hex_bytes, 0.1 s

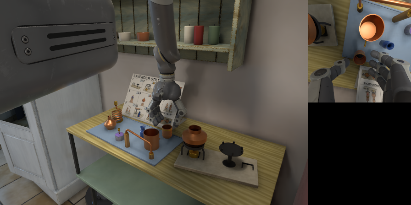R 46 397 771, 0 100 0, -89 0 46, 57, tips 0 -41 176, 30 39 178, 0 39 178, -30 39 178. Base. Camera 484, -1 38 93, 100 2 0

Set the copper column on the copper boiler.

800800800800800800A138007C77FF8008348008008258008008297FF800800800
